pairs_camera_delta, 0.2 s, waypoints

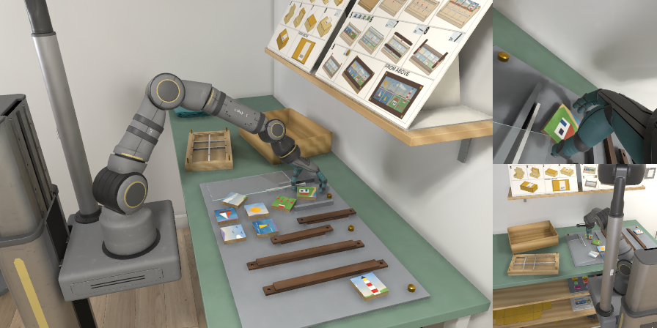R 185 72 1162, 3 89 46, 99 4 -15, 68, tips 13 -1 105, 18 79 105, 3 79 105. Base. Camera 631, -3 -89 -45

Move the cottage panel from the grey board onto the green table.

position x=+0 y=+8 z=+5 rotation rx=+0.1 ry=+0.0 rz=+0.0 grip=+1 thumb thumb_x=+0 thumb_y=+0 thumb_z=+0 index index_x=+0 index_y=+0 index_z=+0 middle middle_x=+0 middle_y=+0 middle_z=+0 | base forward=+0 left=+0 turn_left=+0.0
